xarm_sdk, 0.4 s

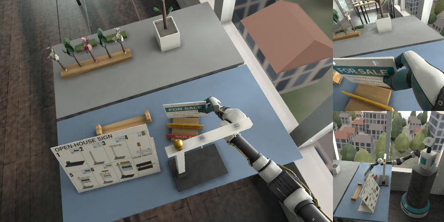R 660 -587 888, 65 27 -71, 38 -92 1, 0, tips 14 39 124, 25 52 126, 6 53 125, -10 42 56, -22 42 51. Base. Camera 470 -88 1891, 30 -36 -88, -87 -48 -9
arm.set_servo_cartesian([660.5, -586.9, 887.7, 179.6, -44.9, 22.9])
arm.set_gripper_position(0)
arm.move_thumb(14.2, 38.9, 124.1)
arm.move_index(25.4, 51.8, 125.7)
arm.move_middle(5.6, 53.4, 124.9)
arm.move_ring(-10.2, 42.4, 56.1)
arm.move_little(-21.8, 41.6, 50.8)
base.move(0.0, 0.0, 0.0)

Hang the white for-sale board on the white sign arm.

arm.set_servo_cartesian([630.1, -586.3, 920.9, 179.3, -51.1, 24.7])
arm.move_thumb(20.2, 72.9, 107.0)
arm.move_index(19.5, 35.4, 118.0)
arm.move_middle(4.9, 38.3, 116.5)
arm.move_ring(-10.4, 42.5, 56.0)
arm.move_little(-21.1, 41.0, 51.1)
base.move(0.1, -0.1, 0.0)
